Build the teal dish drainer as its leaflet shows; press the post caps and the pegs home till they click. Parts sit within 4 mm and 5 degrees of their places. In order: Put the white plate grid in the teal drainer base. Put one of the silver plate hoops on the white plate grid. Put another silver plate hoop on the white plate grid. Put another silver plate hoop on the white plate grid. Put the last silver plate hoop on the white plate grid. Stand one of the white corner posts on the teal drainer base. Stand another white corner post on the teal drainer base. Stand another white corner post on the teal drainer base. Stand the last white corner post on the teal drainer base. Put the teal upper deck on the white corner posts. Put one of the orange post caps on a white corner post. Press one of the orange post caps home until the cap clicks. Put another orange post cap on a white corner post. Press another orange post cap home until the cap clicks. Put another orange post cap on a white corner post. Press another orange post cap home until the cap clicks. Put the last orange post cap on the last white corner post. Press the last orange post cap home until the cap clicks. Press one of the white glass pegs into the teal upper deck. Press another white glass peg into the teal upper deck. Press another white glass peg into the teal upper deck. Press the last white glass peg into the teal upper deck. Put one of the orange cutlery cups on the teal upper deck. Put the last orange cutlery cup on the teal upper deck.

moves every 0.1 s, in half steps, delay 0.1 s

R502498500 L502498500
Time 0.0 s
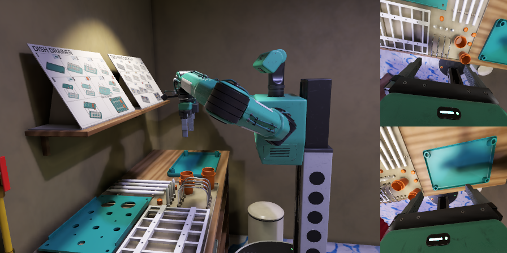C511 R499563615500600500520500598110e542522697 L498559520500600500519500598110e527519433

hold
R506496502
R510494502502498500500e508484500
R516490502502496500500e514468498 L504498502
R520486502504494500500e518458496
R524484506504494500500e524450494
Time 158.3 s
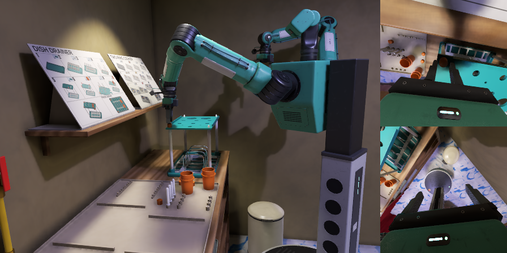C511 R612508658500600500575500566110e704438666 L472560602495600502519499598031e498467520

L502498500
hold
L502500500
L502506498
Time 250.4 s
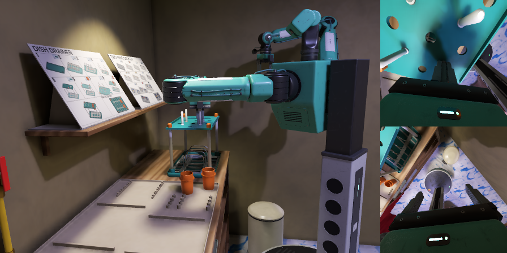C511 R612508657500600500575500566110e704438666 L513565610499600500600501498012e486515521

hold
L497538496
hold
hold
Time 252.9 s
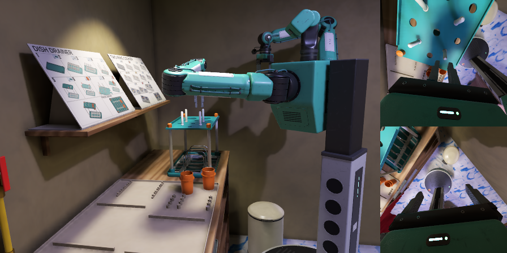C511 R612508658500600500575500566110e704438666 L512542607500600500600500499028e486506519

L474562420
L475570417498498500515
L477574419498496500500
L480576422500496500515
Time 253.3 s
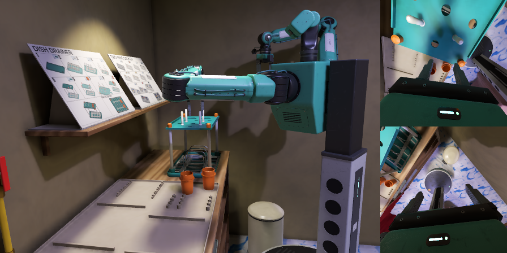C511 R612508657500600500575500566110e704439666 L507554592500600500600500500058e489511501

L481578424
L481580424500498500505
L483580426500496500500
L483580426
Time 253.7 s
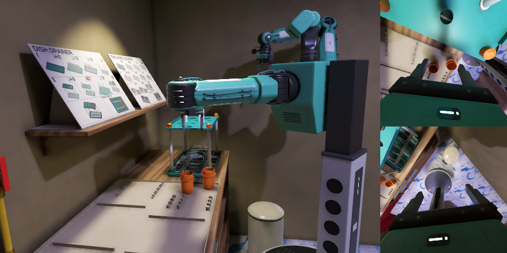C511 R611508657500600500575500566110e704439666 L502570576500600500600500502078e495517483

L483580426500496502500
L483580426
L485580427
L483580428500498500500
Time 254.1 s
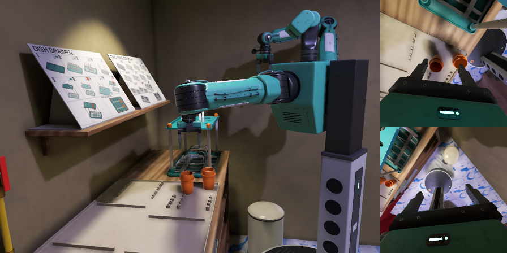C511 R611508657500600500575500566110e704439666 L497588561500600501600500505078e503519468

L485570436500496500500
L489558447
L495540464
L497524476
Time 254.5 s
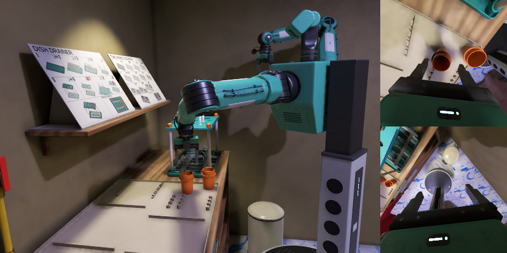C511 R611508657500600500575500566110e704439666 L494603547500600501600500507078e509518460

L498510488
L501504496
hold
hold
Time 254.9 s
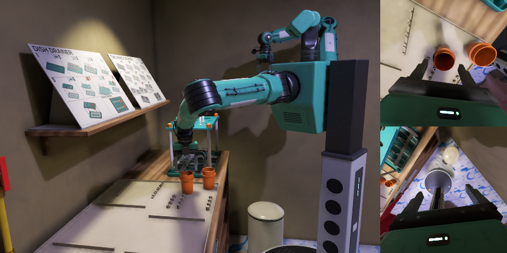C511 R611508657500600500575500566110e704439666 L493607544500600501600500507078e510517459

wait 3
L504496501
hold
L502498502
hold
L502498500500498500500
L504500499
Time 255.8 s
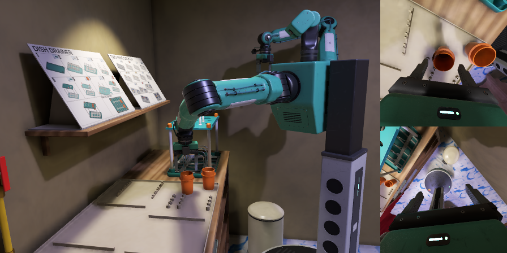C511 R611508657500600500575500566110e704439666 L493607545500600501600500507078e510517459

L504510499
L504520499
L502526500
L502528498
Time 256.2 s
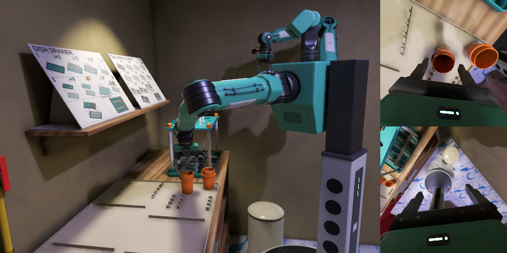C511 R611508657500600500575500566110e704439666 L493610545500600501600500508078e509518460

L502524498
L502516500
hold
hold
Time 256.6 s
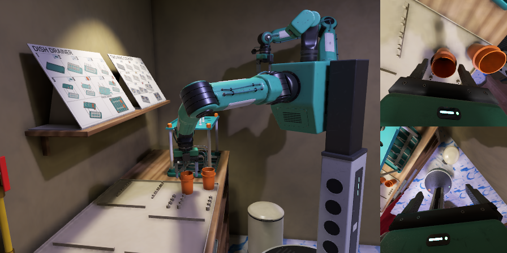C511 R611508657500600500575500566110e704439666 L493615544500600501600500508078e508519462

L504498499
L502498500500500500477
hold
L502498500
hold
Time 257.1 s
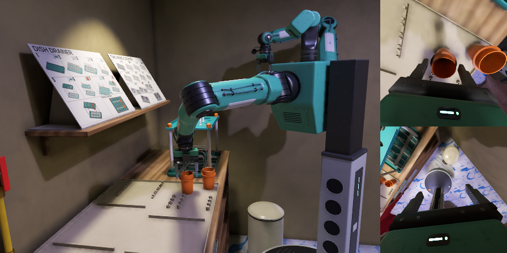C511 R611508657500600500575500566110e704439666 L493615544500600501600500508078e508519462

hold
hold
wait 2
L502478500
L502456502
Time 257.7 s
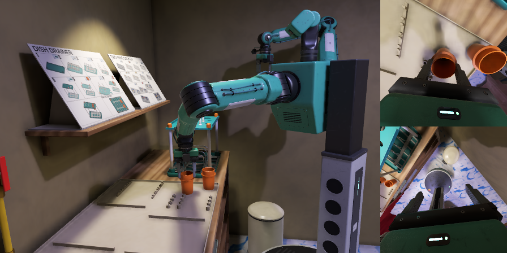C511 R611508657500600500575500566110e704439666 L493615544500600501600500508057e508519462

L503434504
L502420510500498502500
L502406520500496502500
L501396535500496500500
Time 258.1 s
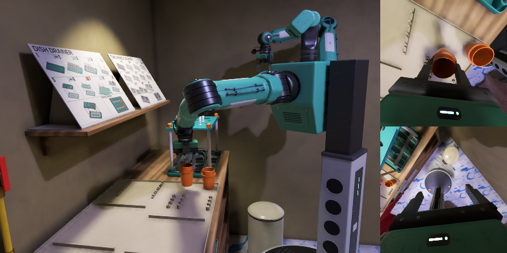C511 R611508657500600500575500566110e704439666 L493603545500600501600500508057e510517459

L503390544500496498500
L504392552500494500500
L505394556500494500500e466498544
L506396558500494500500e458494553
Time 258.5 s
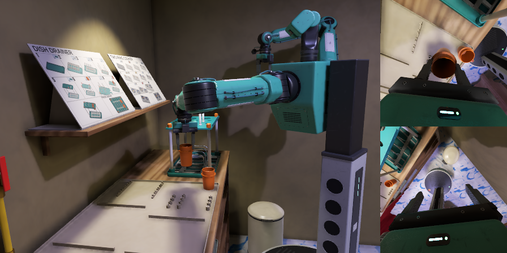C511 R611508657500600500575500566110e704439666 L493581553500600501599500511057e508517461

Re496498503 L504398562500496500500e457488562
L503402565500496500500
L500402569500496500500
L501406573500496500500
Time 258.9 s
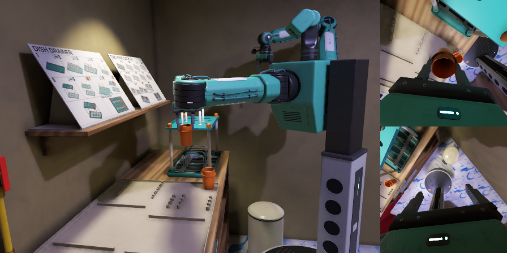C511 R611508657500600500575500566110e704438666 L494560566500600501599500515057e500515473

L502412579
L505420585
L510430592500502500500e468466604
L518438598500506500500
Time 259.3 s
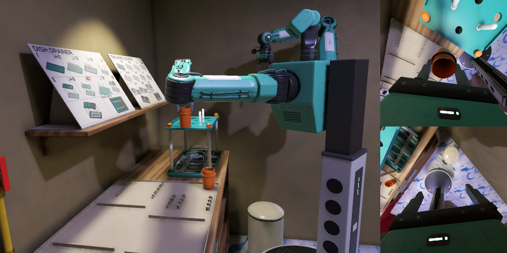C511 R611508657500600500575500566110e704438666 L494542582500600501599500516057e491511492

L525446603500508500500
L527454605500510500500
L528462609500512502500e496456613
L529470611500512502500e505448607
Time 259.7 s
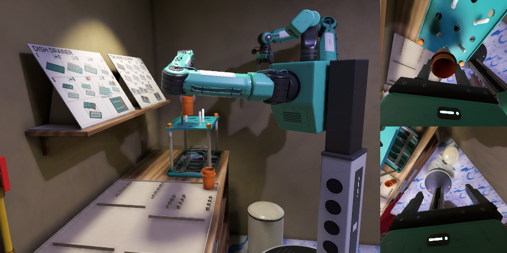C511 R611508658500600500575500566110e704439666 L498530603500600500599500511057e487504515

L527478611502512502500
L523488612502510500500
L517498613502510500500
L511508614500508500500
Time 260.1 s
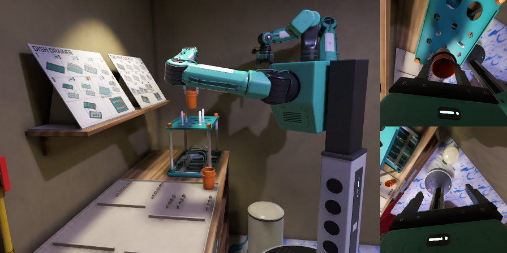C511 R612508658500600500575500566110e704439666 L503526627500600500600500503057e489496538

L505518613
L500526612502504502500e535502603
L495538605502502502500e538508596
L489546598e541514592
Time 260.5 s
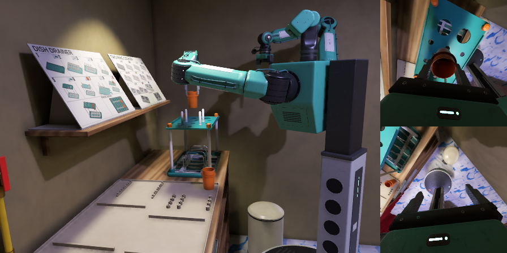C511 R612508658500600500575500566110e704439666 L504529651500600500600499498057e495496561

L487554578e535524574
L489556557
L493550528
L495534507
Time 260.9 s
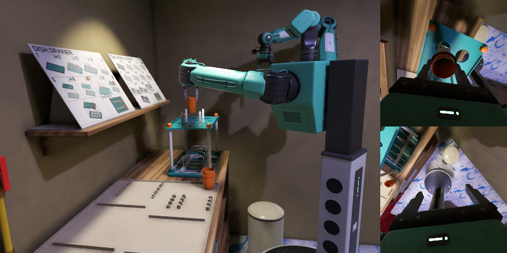C511 R612508658500600500575500566110e704439666 L502539669501600500600499498057e502499577

L499518494
L499506494
hold
L500500498
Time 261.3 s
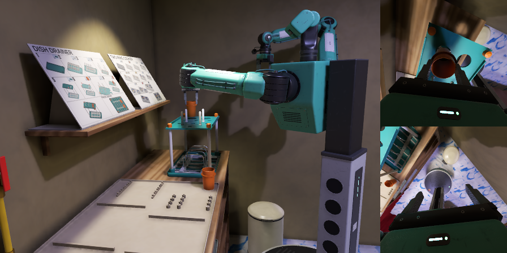C511 R612508658500600500575500566110e704439666 L502544670500600500600500498057e502502577

hold
hold
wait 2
L501498496
L501498494
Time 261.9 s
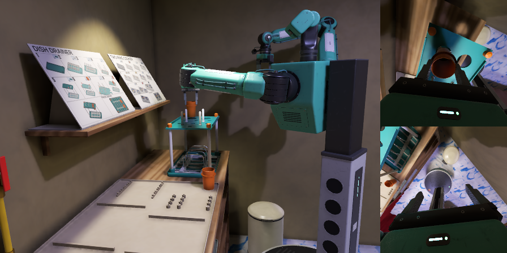C511 R612508658500600500575500566110e704439666 L502545670500600500600500498057e502502577

hold
hold
hold
L502520498
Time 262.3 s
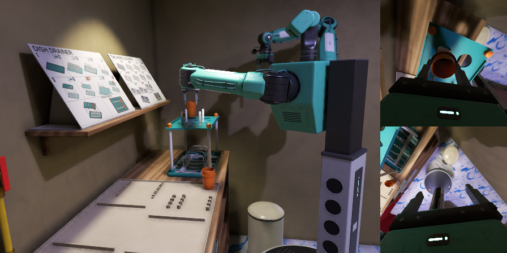C511 R612508658500600500575500566110e704439666 L502545670500600500600500498057e502502577

L502542498
L500562498
L500566498
L502560498
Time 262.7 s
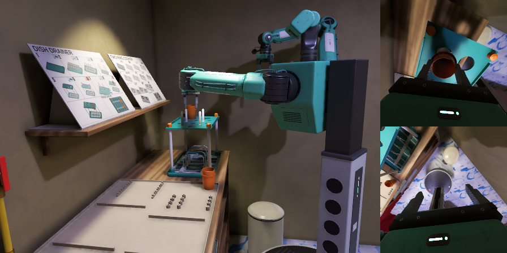C511 R612508658500600500575500566110e704439666 L502552670500600500600500498057e501507577

L502548498500500500500e501520506
L504534497
L504522497
L501512496
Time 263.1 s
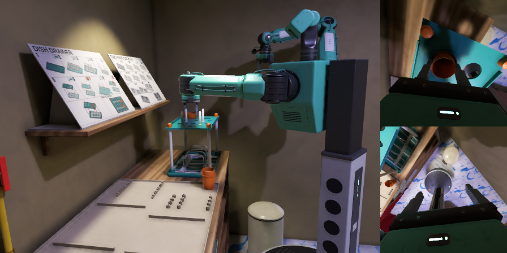C511 R612508658500600500575500566110e704438666 L501563670500600500600500498057e501511576

hold
hold
hold
L502500498500500500521
hold
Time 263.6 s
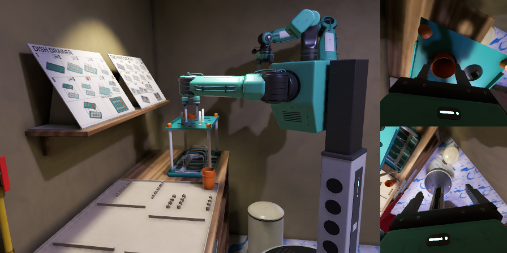C511 R612508658500600500575500566110e704438666 L502565670500600500600500499057e500512576

hold
hold
L502486498
L500468498
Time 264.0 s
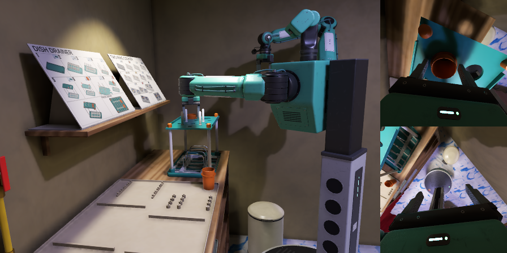C511 R612508658500600500575500566110e704438666 L502565670500600500600500498078e500512576

L502450498
L505440493
L515438474
L528442445e479470457
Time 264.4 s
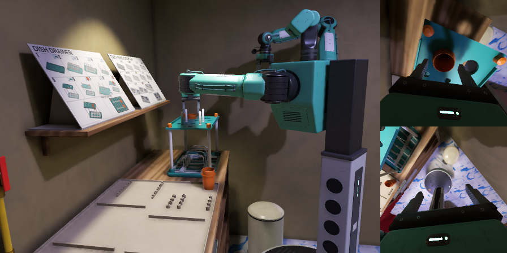C511 R612508658500600500575500566110e704438666 L502557670500600500600500498078e501509576

L536452415498498500500
L538464396498496498500
L535476389498496498500
L528488384e467500407
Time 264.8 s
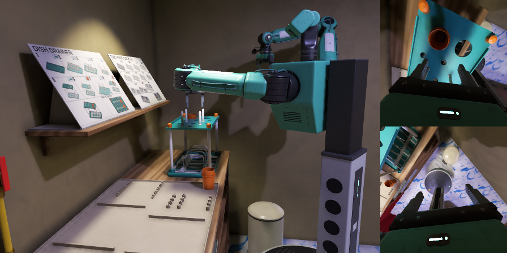C511 R612508658500600500575500566110e704439666 L508547655500600500600500500078e494504563

L521496381498498498500e472496404
L515502381e475506399
L515510381496498499500e482510402
L515516381
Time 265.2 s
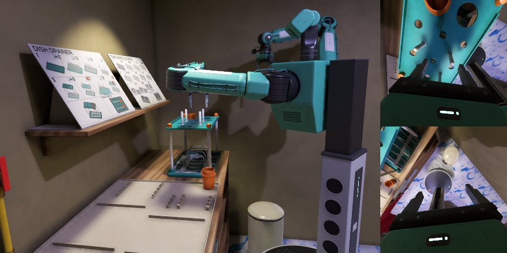C511 R612508658500600500575500566110e704438666 L513546631500600499600500501078e488504542

L517526382498498498500
L520530386
L522540389498498500500
L526548395
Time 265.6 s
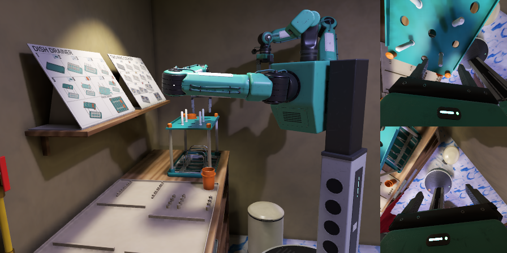C511 R612508658500600500575500566110e704439666 L516551607500600498600500502078e486507520

L524558399
L522566406500498498500e518526407
Re496498501 L517576413e523524410
L512582418500498500500e524522416
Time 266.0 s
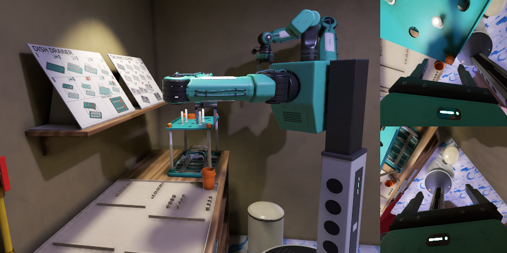C511 R612508658500600500575500566110e704438666 L520563586500600498600500503078e489513500

L509588425
L504590430502498502500
L499596433
L493596436502498500500
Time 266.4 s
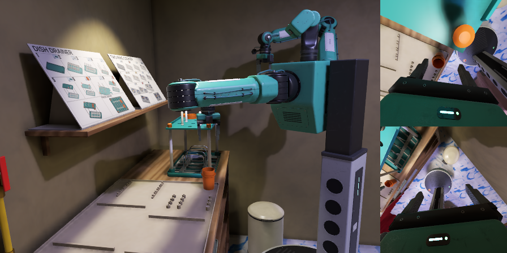C511 R611508658500600500575500566110e704439666 L521582570500600498600500505078e495518482

L490588443502498500500
L492580449502498502500
L494562460
L497540474
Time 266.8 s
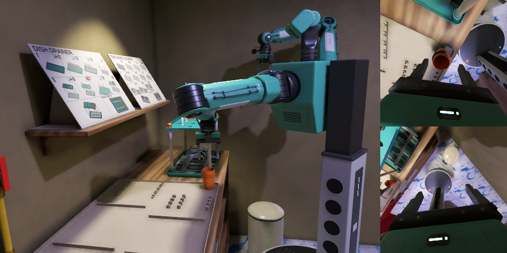C511 R611508657500600500575500566110e704439666 L519601558500600500600500506078e502521470

L499520486500498500500
L501508494
L502502498
hold
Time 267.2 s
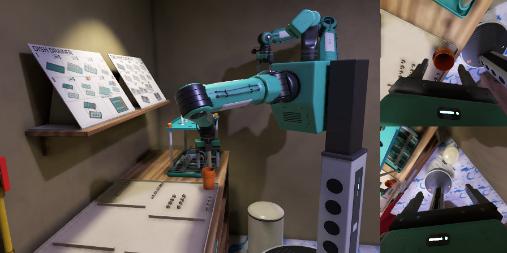C511 R611508657500600500575500566110e704439666 L519607554500600500600500507078e503521468

hold
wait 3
L505498503
hold
hold
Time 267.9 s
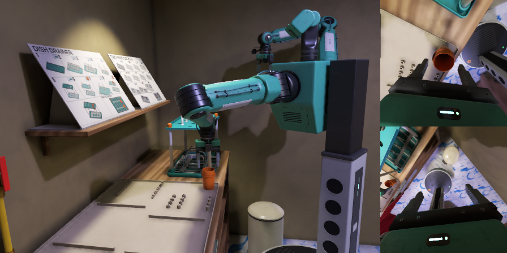C511 R611508657500600500575500566110e704439666 L519607555500600500600500507078e503521468

hold
L502510498
L502520498
L502528498
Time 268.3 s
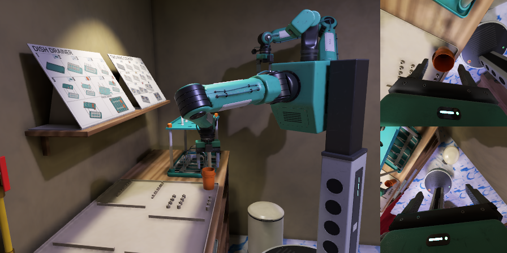C511 R611508657500600500575500566110e704439666 L519609554500600500600500507078e503521469

L502528500
L502522500
L502516500
L504508499
